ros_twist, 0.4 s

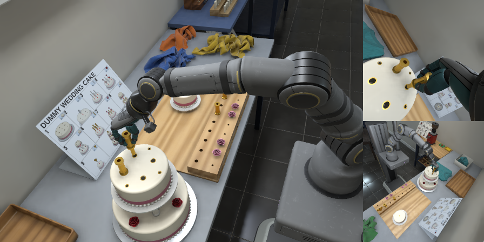R 594 180 324, 1 0 -100, 94 34 1, 10, tips 12 26 104, 20 49 105, 5 50 105. Base. Camera 183 552 902, 37 -60 -71, -90 -42 -11

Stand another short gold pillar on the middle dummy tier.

twist: {linear: {x: -0.001, y: 0.000, z: -0.069}, angular: {x: 0.00, y: 0.00, z: 0.00}}
gripper: {position: 0.000}
thumb: {thumb_x: 0.000, thumb_y: 0.000, thumb_z: 0.000}
index: {index_x: 0.000, index_y: 0.000, index_z: 0.000}
middle: {middle_x: 0.000, middle_y: 0.000, middle_z: 0.000}
cmd_vel: {linear: {x: 0.000, y: 0.000}, angular: {z: 0.000}}
